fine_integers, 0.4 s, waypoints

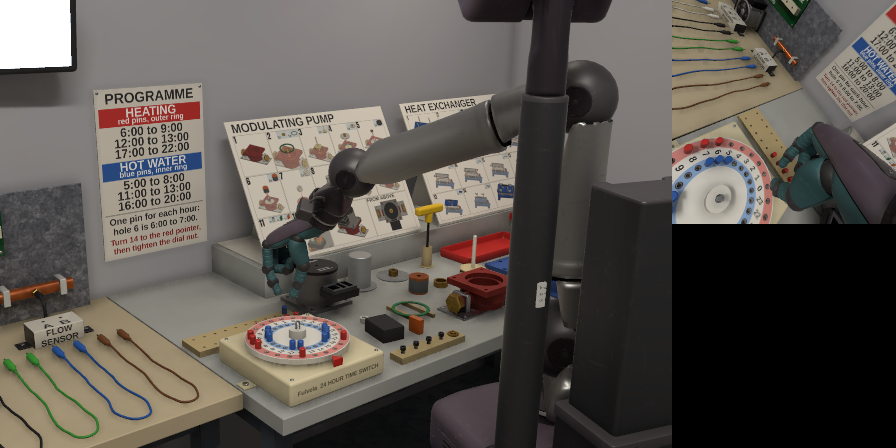R 364 328 106, 0 -1 -100, 75 66 0, 6, tips 15 32 124, 15 63 125, 6 43 72, -10 40 65, -22 39 58. Base. Camera -823 703 585, 89 -35 -28, -36 -93 1
36396,32781,10629,12966,28597,-83,625,1515,3170,12417,1517,6304,12538,605,4287,7220,-961,4006,6548,-2160,3922,5806,0,0,0

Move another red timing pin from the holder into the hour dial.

42179,36191,5774,12249,28887,21,648,1519,3150,12420,1492,6304,12529,616,4388,7445,-965,4029,6511,-2159,3924,5972,-3,-3,0
